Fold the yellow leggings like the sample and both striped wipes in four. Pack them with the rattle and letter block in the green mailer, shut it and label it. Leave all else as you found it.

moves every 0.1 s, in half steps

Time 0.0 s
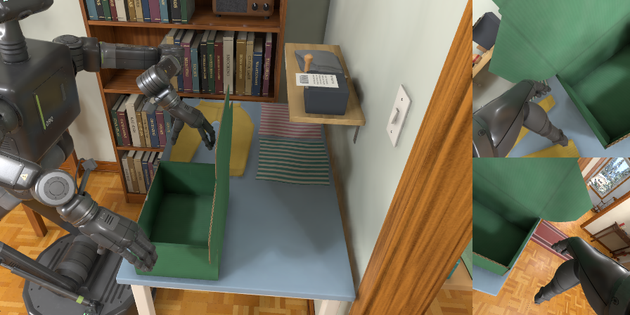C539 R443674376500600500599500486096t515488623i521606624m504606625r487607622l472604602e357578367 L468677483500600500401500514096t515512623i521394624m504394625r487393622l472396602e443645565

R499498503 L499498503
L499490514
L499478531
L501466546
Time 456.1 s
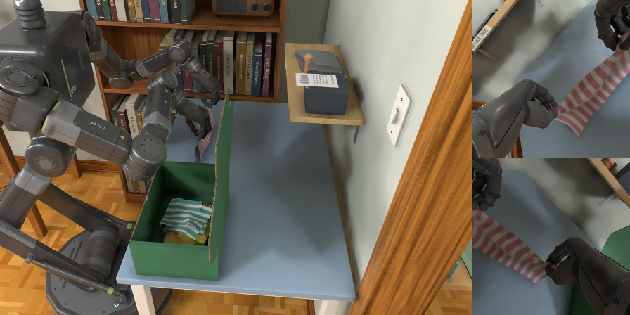C539 R469690517500600500600500502000t516543622i521557625m504558624r488554621l473556610e443656438 L475691567501600500404501529000t517458622i521443624m504443625r488447622l472444609e386677598

R496472500e510482506 L497472499
R497482499 L497482499
R499492498
hold
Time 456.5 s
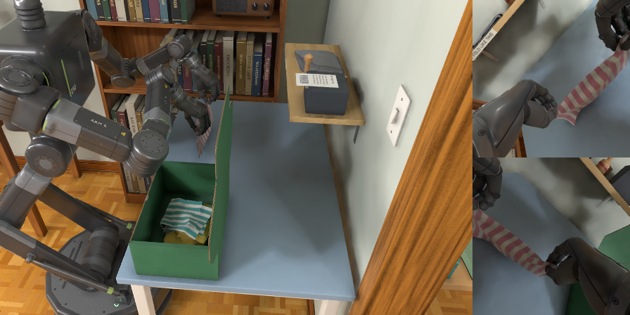C539 R468687517500600500600500502000t516543622i521557625m504558624r488554621l473556610e444653438 L474687567501600500404501529000t517458622i521443624m504443625r488447622l472444609e387676599

hold
R499498498
hold
L499496498
hold
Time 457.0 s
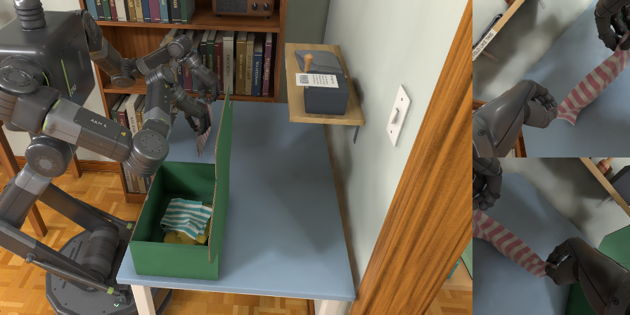C539 R468687517500600500600500502000t516543622i521557625m504558624r488554621l473556610e444653438 L474687567501600500404501529000t517458622i521443624m504443625r488447622l472444609e387676599

hold
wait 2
R503504498 L502504496
R505510497 L505510497
R509514495 L509514495
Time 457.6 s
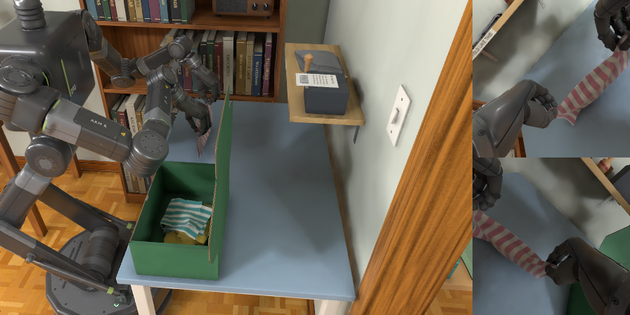C539 R469687518500600500600500502000t516543622i521557625m504558624r488554621l473556610e444653438 L475688567501600500404501529000t517458622i521443624m504443625r488447622l472444609e387676599

R509514495 L510514497
R508514498 L508514498
R508514498 L508514498
R512512498 L511512496501500502500
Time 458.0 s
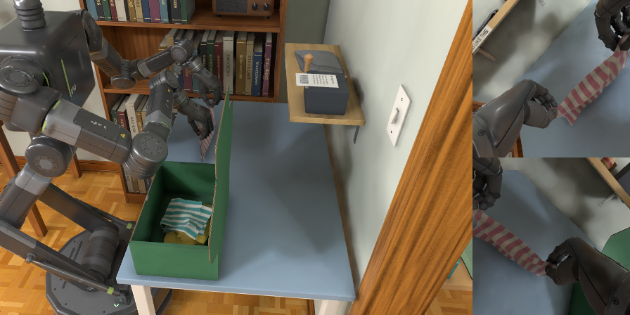C539 R471691517500600500600500502000t516543622i521557625m504558624r488553621l473556610e443654438 L477691567501600500404501529000t517458622i521443624m504443625r488447622l472444609e388677598

R516510496 L518510495
R519510494501500502500 L519508494501500502500
R519510494499500503500 L520508495501500502500
R520508495499500503500 L519508496501500502500
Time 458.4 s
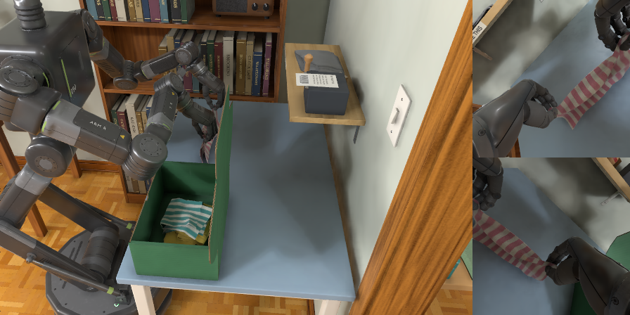C539 R474693517499600500600501502000t516543622i521557625m504558624r488553621l473556610e443655437 L480693566500600500404500529000t517458622i521443624m504443625r488447622l472444609e391677596

R520508495 L519508496501500502500
R519508496501500502500 L518508495501500502500
R518510495 L519508494501500502500
R518510495502500503500 L519508494501500502500
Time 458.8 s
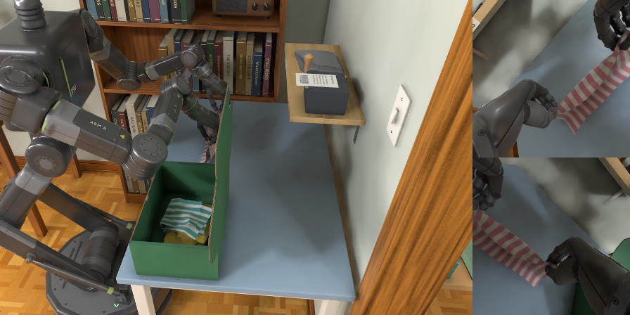C539 R479696516497600500600503502000t516543622i521557625m504558624r488553621l473556610e443655437 L484696566498600501404498529000t517458622i521443624m504443625r488447622l472444609e395677595

R518512495 L518510495501500502500
R516512496499500503500 L516512496502500503500
R516512496499500503500 L517512497
R516512496 L516512496501500502500
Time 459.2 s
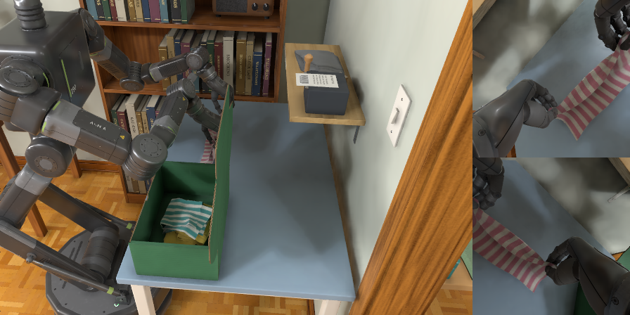C539 R482698515495600500600505502000t516543622i521557625m504558624r488553621l473556610e443655437 L488698565496600502404495529000t517458622i521443624m504443625r488447622l472444609e398677593

R516512496501500502500 L516512496501500502500
R516512496499500503500 L516510496
R516512496500500504500 L516512496502500503500
R517512497 L516512496
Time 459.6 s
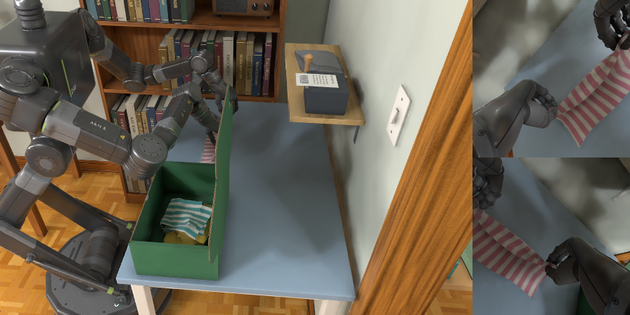C539 R486701515493600500600507502000t516543622i521557625m504558624r488553621l473556610e443655437 L492701564494600502405494529000t517458622i521443624m504443625r488447622l472444609e401677591

R516512496501500502500 L516512496502500503500
R516512496501500502500 L516512496
R516514496500500504500e503494505 L516512496501500502500
R514516497 L516514496500500504500
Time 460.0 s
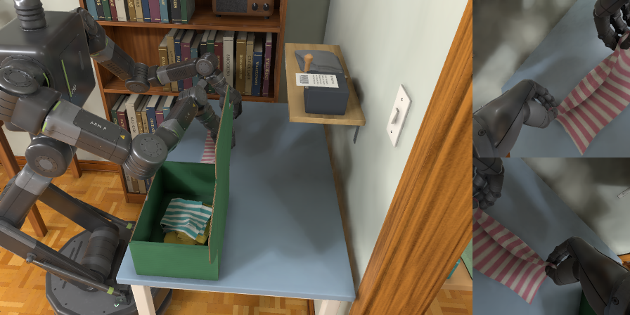C539 R489704514490600500599510502000t516543622i521557625m504558624r488553621l473556610e443655438 L495704564492600503405491529000t517458622i521443624m504443625r488447622l472444609e404676589

R514516497499500503500 L514516497
R514516497500500504500 L516516496502498503500
R516516496 L515516494502500503500
R516516496502500503500 L516514496502500503500
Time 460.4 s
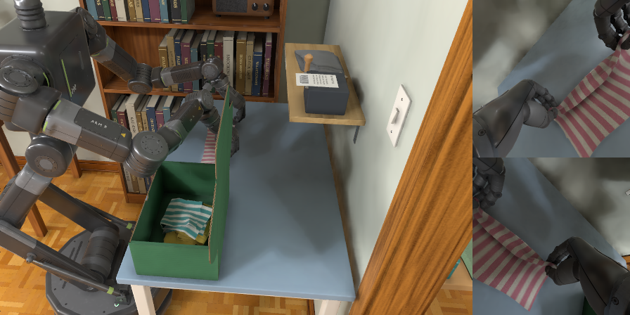C539 R492708514487599500599513502000t516543622i521557625m504558624r488553621l473556610e443655440 L498708563489599504405488529000t517458622i521443624m504443625r488447622l472444609e408676587

R516516496500500504500 L514514497
R516514496 L514516497502500503500
R514514497499500503500 L515514494
L510508497501500502500
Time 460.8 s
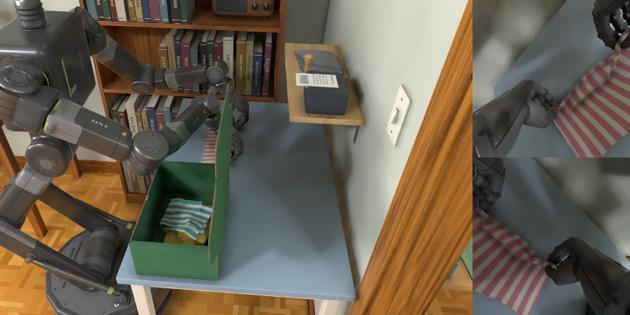C539 R496712513485599500599515502000t516543622i521557625m504558624r488553621l473556610e443655442 L502711563486599504405486529000t517458622i521443624m504443625r488447622l472444609e411675585

hold
R498498497
hold
L499496498
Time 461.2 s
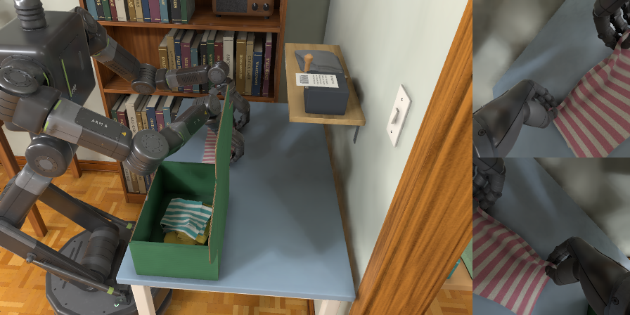C539 R496712513484599500599516502000t516543622i521557625m504558624r488553621l473556610e443655442 L502712563486599505405485529000t517458622i521443624m504443625r488447622l472444609e412675584

R499498498
hold
hold
L498496497
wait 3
R502500499 L503500498500500504500
